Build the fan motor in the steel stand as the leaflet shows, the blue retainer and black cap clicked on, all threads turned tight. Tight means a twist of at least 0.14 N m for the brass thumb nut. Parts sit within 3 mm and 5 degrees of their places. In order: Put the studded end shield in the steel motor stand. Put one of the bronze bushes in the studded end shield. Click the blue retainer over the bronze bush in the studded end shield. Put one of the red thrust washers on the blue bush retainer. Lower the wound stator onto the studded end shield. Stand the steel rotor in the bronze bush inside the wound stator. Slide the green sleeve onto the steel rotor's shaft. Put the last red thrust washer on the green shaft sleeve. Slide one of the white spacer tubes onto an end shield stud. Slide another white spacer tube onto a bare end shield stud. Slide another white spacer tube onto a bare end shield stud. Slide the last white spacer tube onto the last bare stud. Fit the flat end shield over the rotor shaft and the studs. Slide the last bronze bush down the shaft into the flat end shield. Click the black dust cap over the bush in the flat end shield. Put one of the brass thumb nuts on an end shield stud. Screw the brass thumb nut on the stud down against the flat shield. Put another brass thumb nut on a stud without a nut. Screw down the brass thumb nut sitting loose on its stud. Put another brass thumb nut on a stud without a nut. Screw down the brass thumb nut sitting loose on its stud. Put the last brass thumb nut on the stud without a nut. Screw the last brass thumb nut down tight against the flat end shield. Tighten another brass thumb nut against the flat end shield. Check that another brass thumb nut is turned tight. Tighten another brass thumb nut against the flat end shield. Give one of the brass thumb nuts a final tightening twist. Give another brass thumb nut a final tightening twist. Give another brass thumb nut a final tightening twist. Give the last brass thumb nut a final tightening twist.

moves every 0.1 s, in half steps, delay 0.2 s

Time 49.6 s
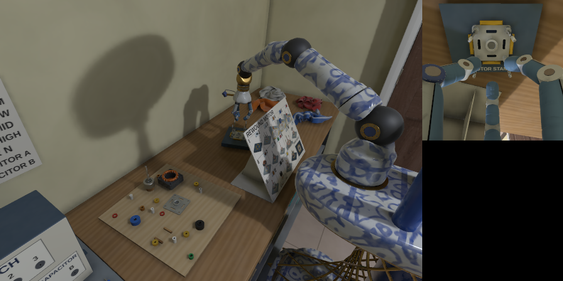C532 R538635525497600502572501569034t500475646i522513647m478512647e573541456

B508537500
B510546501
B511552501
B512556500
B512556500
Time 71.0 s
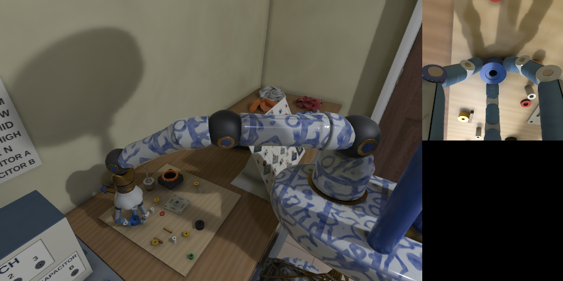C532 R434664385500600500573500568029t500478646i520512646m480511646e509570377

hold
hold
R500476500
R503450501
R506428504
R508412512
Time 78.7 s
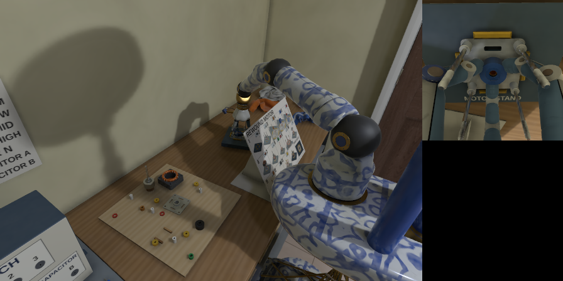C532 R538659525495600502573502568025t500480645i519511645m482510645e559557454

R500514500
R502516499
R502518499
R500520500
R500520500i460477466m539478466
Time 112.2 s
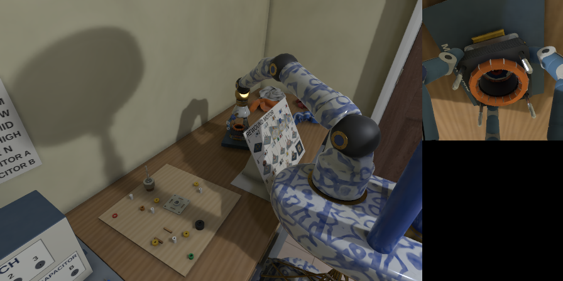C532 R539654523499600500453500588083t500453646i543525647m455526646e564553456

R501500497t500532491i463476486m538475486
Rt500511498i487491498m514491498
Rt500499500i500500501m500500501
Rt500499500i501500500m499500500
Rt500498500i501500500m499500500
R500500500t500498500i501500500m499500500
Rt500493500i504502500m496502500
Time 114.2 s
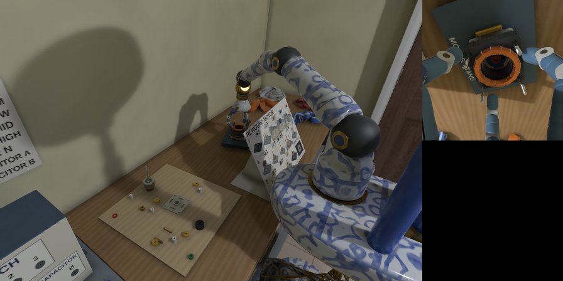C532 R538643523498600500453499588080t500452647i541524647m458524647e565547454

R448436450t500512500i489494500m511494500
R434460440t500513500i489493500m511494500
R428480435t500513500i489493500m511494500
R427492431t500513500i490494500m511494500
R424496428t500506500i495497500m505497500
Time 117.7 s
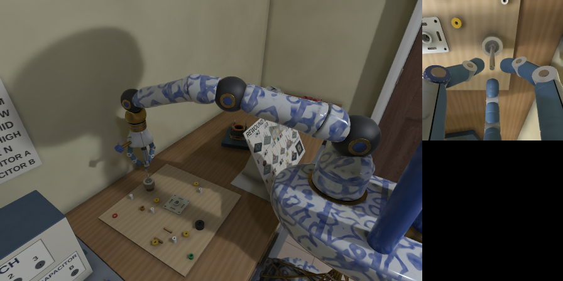C532 R437634426500600500453500588024t500480647i517510647m483510646e515557403

R500522500
R500518500
R500512500
hold
hold
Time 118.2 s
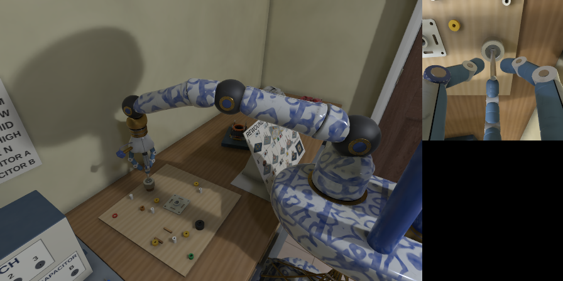C532 R438639426500600500453500588024t500480647i517510647m483510646e514559403

hold
Rt500506500i495497500m504498500
R500500500
Rt500506500i495497500m504498500
Rt500506500i495497500m504498500
Rt500506500i495497500m504498500
Rt500506500i495497500m504497500
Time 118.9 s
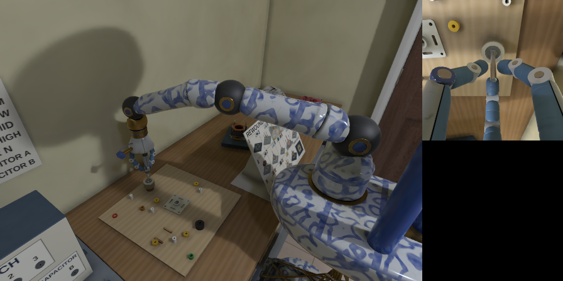C532 R438640426500600500453500588014t500485647i513507647m486508646e514559403

Rt500506500i495497500m504497500
Rt500503498i496498497m503498498
Rt500508494i489494492m511494493
Rt500513491i482490487m518490488
Rt500515491i481489487m519489487
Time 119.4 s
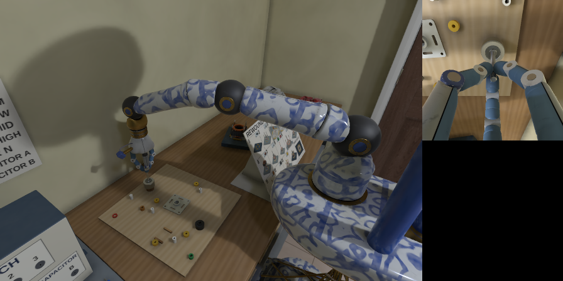C532 R438640426500600500453500588004t500492648i509505648m489506648e514559403

Rt500514492
Ri482491488
Rt500513493
hold
R502494499
R502490499
R500484500
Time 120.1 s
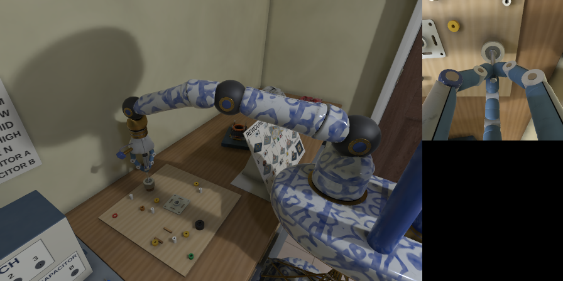C532 R438640426500600500453500588001t500493646i507504646m490505646e514559403

R500480500
R502478499
R502474499
R500478500
hold
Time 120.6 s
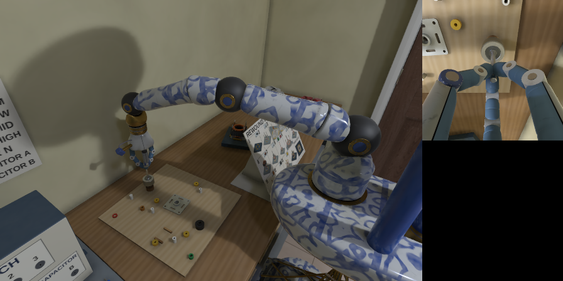C532 R438636426500600500453500588001t500493646i507504646m490505646e514557403

Ri481492488m519490487
hold
R502496499
hold
hold
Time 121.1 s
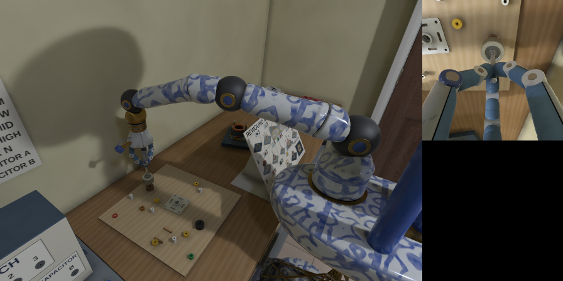C532 R438634426500600500453500588001t500493646i507504646m490506646e515557403

R502476499
R504452501
R512428504
R518414511
R533414525
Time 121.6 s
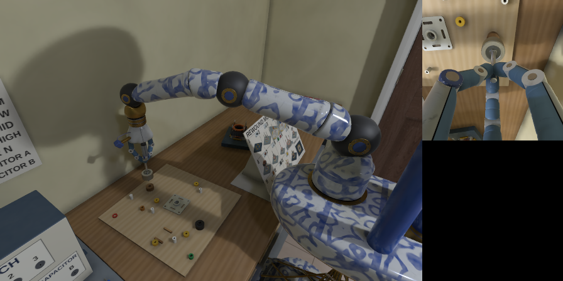C532 R438627426499600500453500588001t500493646i507504646m490506646e515553403

R549420539
R562438555
R570458565
R574478571
R574488572
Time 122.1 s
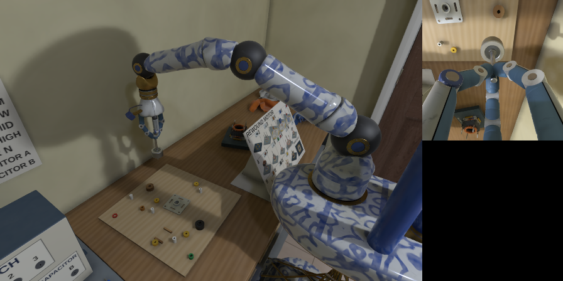C532 R450607437499600500453500588001t500493646i507504646m490506646e524535405

R574494572
R574498572
R574498572i481493488m520490487
R575496574
R575496574
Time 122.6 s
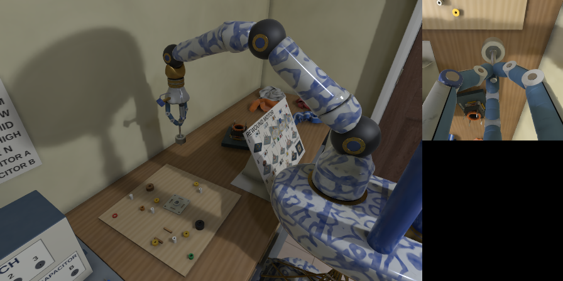C532 R469606455499600500453500588001t500493646i507504646m490506646e537524413

R574498572
R572498571
R572498573
R574498572
R574498572
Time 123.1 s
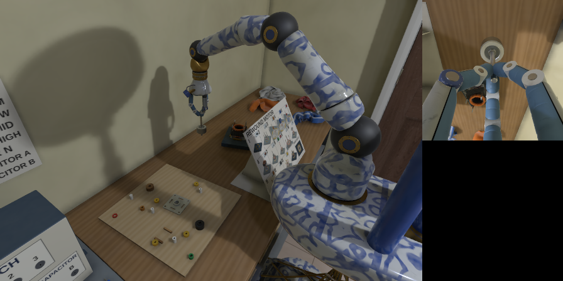C532 R491606478499600500453500588001t500493646i507504646m490506646e546520421

R574496572
R575498574
R574498572
R572498573501500497500
R574498572
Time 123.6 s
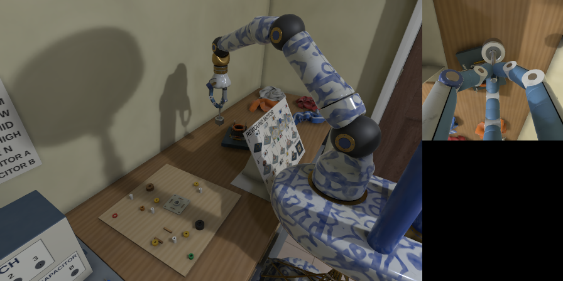C532 R512606499499600500453500588001t500493646i507504646m490506646e555522431

R572498573
R572502571t499512493i480493487m520490486
R568510566
R549532547
R526550527
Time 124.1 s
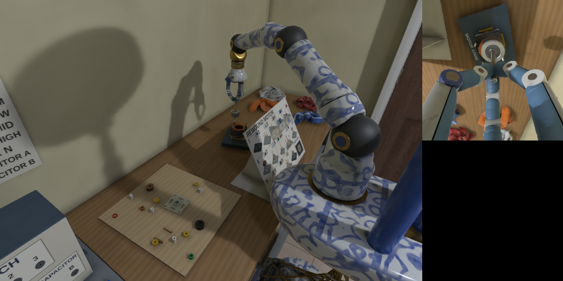C532 R532607519500600500453500588001t500493646i507504646m490506646e562531443

R510548511
R503536501
R499518498
hold
hold
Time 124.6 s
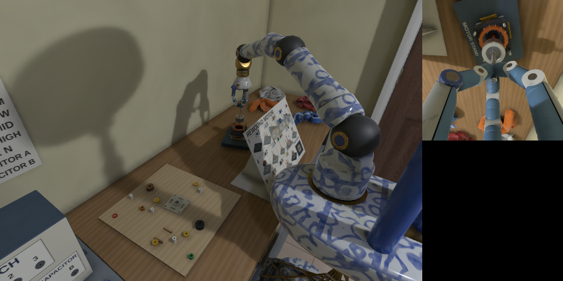C532 R538618524500600500453500588001t500493646i507504646m490506646e565538449

hold
R502502499499500504500
R504508501499500509500
R504514501t499511494i480494488
R502520499
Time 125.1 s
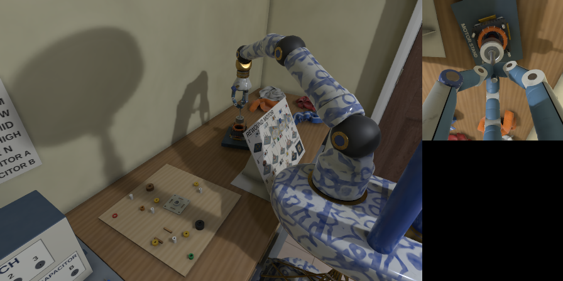C532 R538619524498600500453499588001t500493646i507504646m490506646e565538449

R498518501
R500512500
R500506500
hold
hold
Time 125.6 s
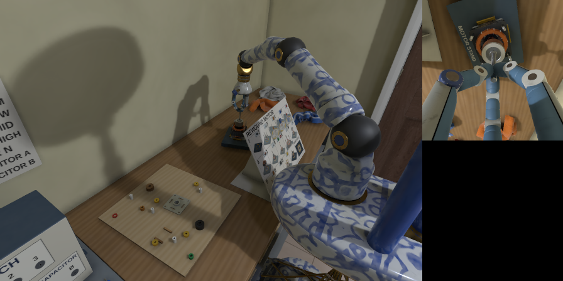C532 R538624525496600499453499588002t500493646i507505646m490506646e566540451

hold
R502498499
hold
R502502499
R502506499
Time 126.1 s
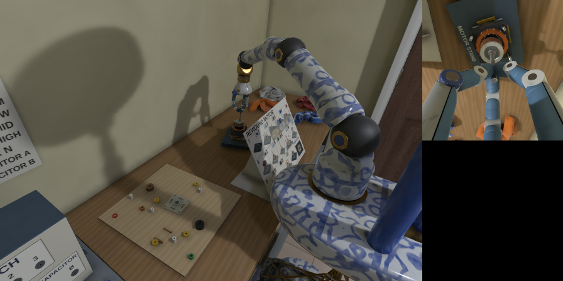C532 R538624525496600499453499588002t500493646i507505646m490506646e566540451

R500508500
R500506500
R499506498
R499508498
R500510500
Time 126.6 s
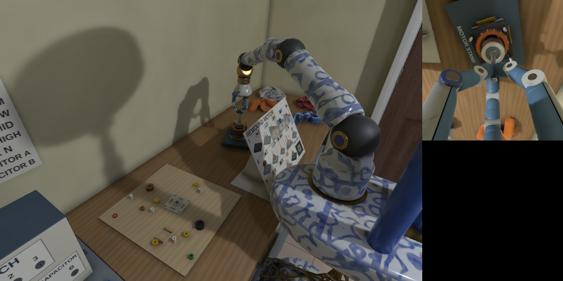C532 R538627525496600500453499588002t500493646i507505646m490506646e566541451

R500510500
R502510499
R502508499
R500506500
R500506500
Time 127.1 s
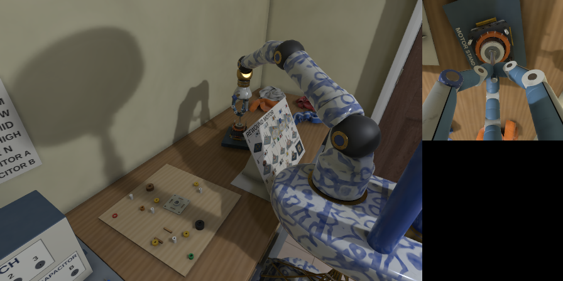C532 R538630525496600499453499588002t500493646i507505646m490506646e566542452

R500506500
R500506500
R499508498
R499508498
R500508500t499510494i479494487m521490485
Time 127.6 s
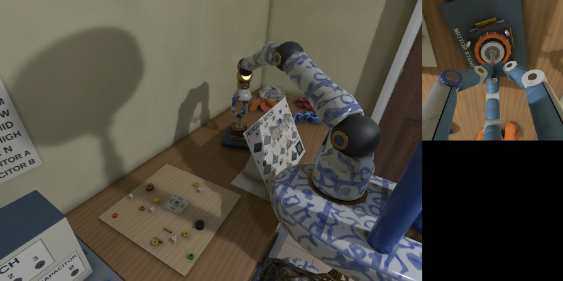C532 R538632525496600499453499588002t500493646i507505646m490506646e566543452

R500508500
R500504500
hold
hold
R502500499t500505498i489497495m511495494
Rt500500501i499500500m501500500
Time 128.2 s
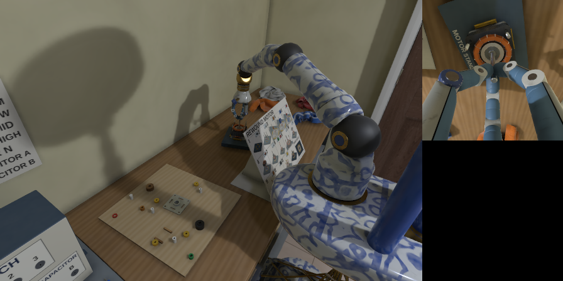C532 R538635525496600500453499588001t500493646i507505646m491506646e565544452

Rt500499500i501500500m499500500
Rt500499499i501501499m499501499
Rt500498499i501501499m499501499
Rt500497500i502502500m498501500
Rt500490500i508505500m492504500
Rm493503501
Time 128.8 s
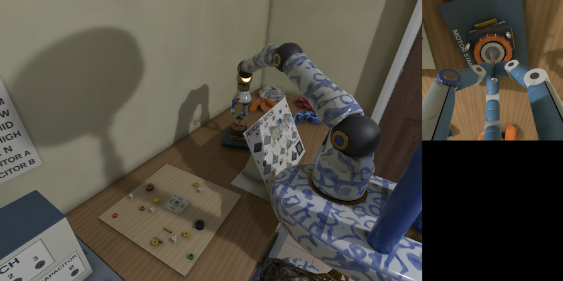C532 R538635525496600500453499588006t500491646i510505646m488507646e565544452

Rt500493500m496502500
hold
Rm501500500
hold
hold
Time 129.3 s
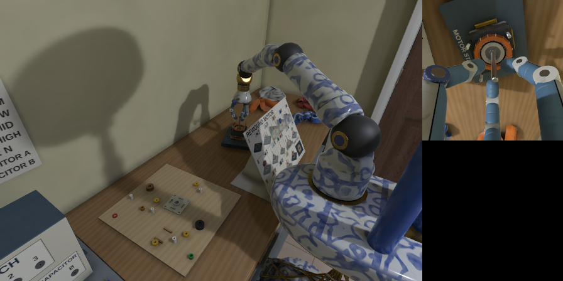C532 R538635525496600500453499588024t500480646i518510646m483510646e565544452

Rt500496502i502501502m497501502
Rt500482506i515509505m485509505
Rt500462506i534520505m466520505
Rt500451500i545526499m455526499
Rt500457495i539522495m461522495
Rt500474494
hold
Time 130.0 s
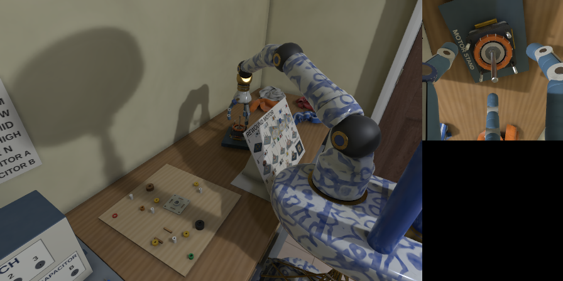C532 R538635525496600500453499588112t500435651i555532651m445532651e565544452

hold
hold
hold
R499478498t500509500i495497500m505497500
R498456494t500513500i490495500m510494500
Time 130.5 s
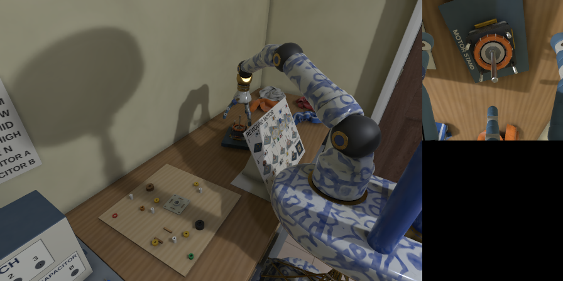C532 R538635525496600500453499588142t500417647i571541647m429541647e565544452

R490452470t500511500i491495500m510494500
R481462441t500508499i491495499m509495499
R473480418t500506500i491495500m509495500
R469500405t500505500i491495500m510494500
R468508403497500499500t500505500i490494500m510494500
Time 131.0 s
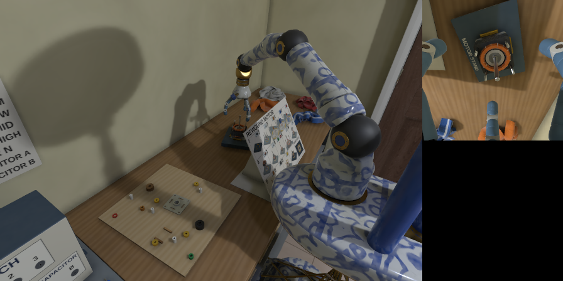C532 R536626518496600500453498588121t500432647i560535647m441534647e565534447

R468510401t500507500i491494500m510494500
R470510401t500508500i491494500m510494500
R470508401t500508500i490494500m510494498
R468508401t500508500i490494496m510494494
R468510401t500508500i490494492m510494490
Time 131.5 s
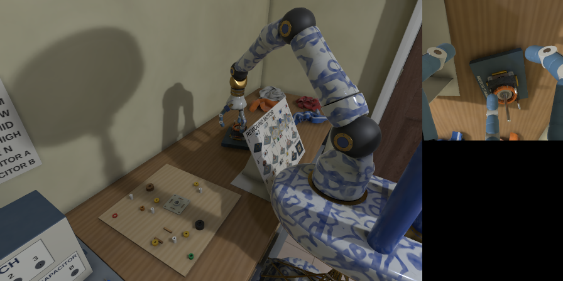C532 R527628488496600500453498588088t500443647i544525647m457524647e561518431

R468510403t500508500i490494488m511494488
R468510401t500510496i490494490m510494492
R467508399t500512491i490495493m510495496
R468508401499500498500t500512488i491495497m509495499
R468510403t500512490i494497499m505497499
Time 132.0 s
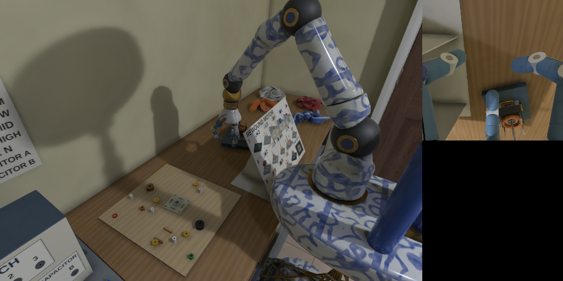C532 R519631463497600500453499588056t500455646i529516635m473515634e558511418

R468510403t500509495i495497500m504497500
R468510401t500507498i496498500
R468508401t500505499m502499500
R468508401t500505500
R468510401t500505500
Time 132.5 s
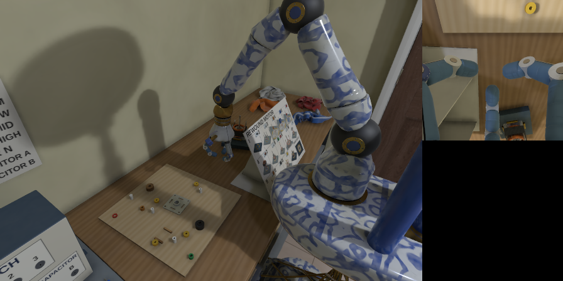C532 R510633435498600500453499588031t500473633i519511633m482510633e553507405

R468510401t500503499i498499499m503499499
R468510401t500504498i495497497m505497497
R470510402497500499500t500502500i501500500m499500500e481506462
R470508401t500501501i502501501m498501501e479508461
R468508401e479510454
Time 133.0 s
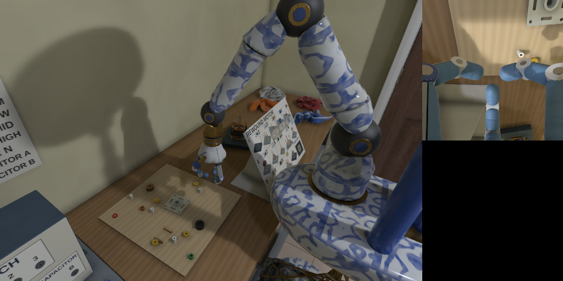C532 R501636407498600500453499588022t500479632i516509632m485509632e547507392

R468510401e478514452
R468510401500500500500e479516450
R468508401
R468514401
R469520405
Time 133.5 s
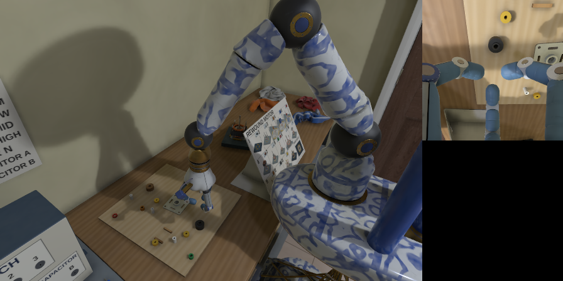C532 R491639377499600500454500589023t500480633i517510632m483510633e541511378

R472538414
R478558432
R485568454
R495568478498498501500
R498554494
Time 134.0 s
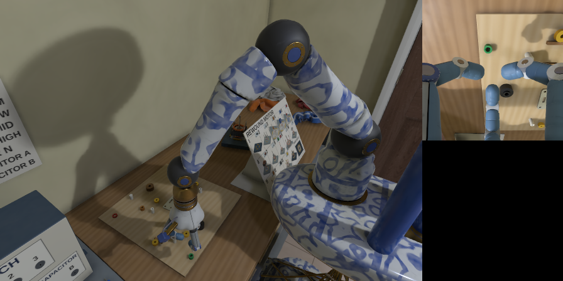C532 R484650354500600500453500589024t500480633i517510632m483510633e533520364

R500538500
R501520502
R501506502500500500500
hold
hold
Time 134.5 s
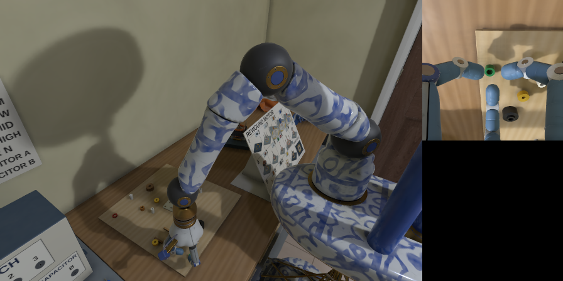C532 R483661352500600500453500588024t500480633i517510632m483510633e526529361

R503506501
R507514502
R509518503
R509516503
R505516503
R501516502
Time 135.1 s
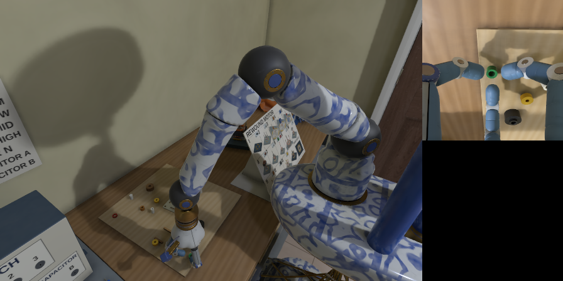C532 R485664352500600500453500588024t500480633i517510632m483510633e525531361

R500510500
R500506500
hold
hold
hold
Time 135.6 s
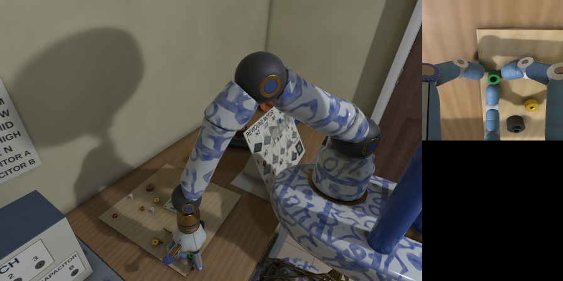C532 R485667353500600500453500588024t500480633i517510632m483510633e524533361

Rt500503500i498499500m503499500
Rt500505500i496498500m504498500
Rt500505500m505497500
Rt500505500i496498500m504497500
Rt500504500i496497500m505497500
Rt500504500i496497500m505497500
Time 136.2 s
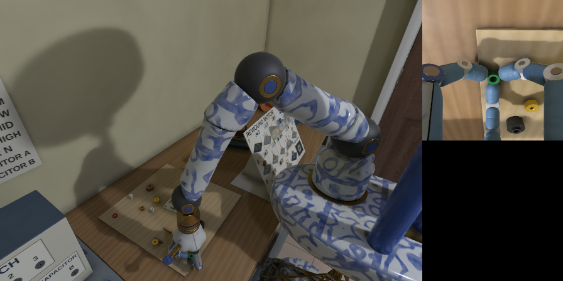C532 R485668353500600500453500588015t500485633i514508633m487508633e524533361

Rt500500499i498499499m502499499
Rt500502497i496498496m504498496
Rt500504496i493496494m507496494
Rm507496494
hold
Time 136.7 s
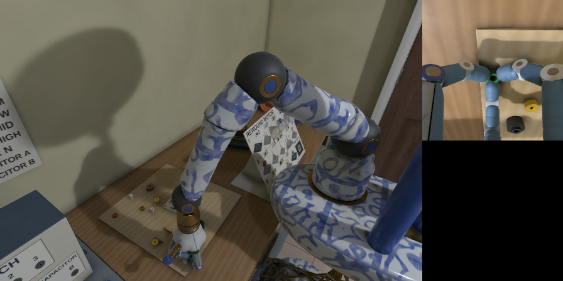C532 R485667353500600500453500588011t500487633i513507633m489506633e524533361

Rm506497496
hold
hold
R500478500
R500452500
R502428499500498500500
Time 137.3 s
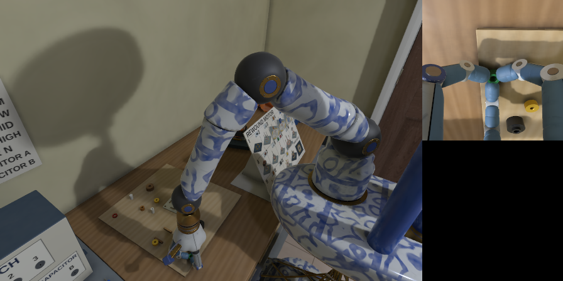C532 R485667353500600500453500588009t500487632i512507632m490505632e524533361

R503412501
R502402506500498500500
R504398513500496500500
R510402530499496498500
R516410548499496498500
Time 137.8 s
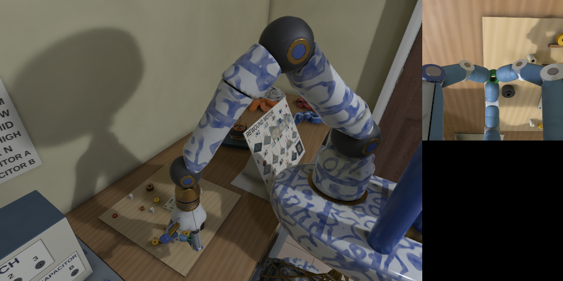C532 R485644353499600499451500587009t500487632i512507632m490505632e534519364

R522428568499496498500
R527448584501496497500
R529468596501496497500
R530486599499496498500
R531496601
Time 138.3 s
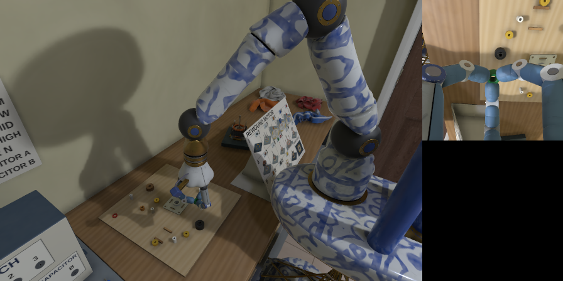C532 R491624371499600499448501585009t500487632i512507632m490505632e549505374

R531498601500496500500
R533500601
R534500603502496499500
R531500601
R531500601499496498500
